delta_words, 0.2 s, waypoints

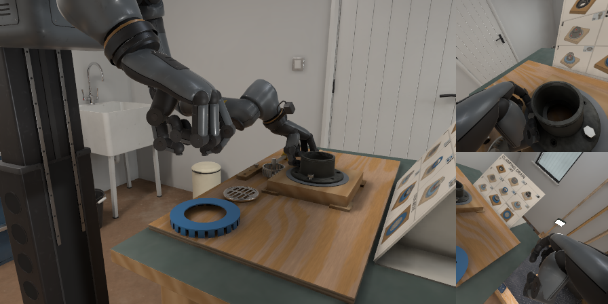R -48 115 389, 0 100 0, 96 -1 -27, 9, tips 17 29 107, 25 64 109, 6 44 75, -13 40 67. L 200 264 802, 16 96 -22, -78 -1 -62, 2, tips 17 -32 108, 25 -58 110, 6 -44 68, -13 -41 61. Base. Camera 319, 0 27 96, 100 0 0

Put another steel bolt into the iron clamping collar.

R right 0 open 1t500500500i500500500m500500500r500500500 L right 0 open 3t500503500i500498500m500500500r500500500 B500500500
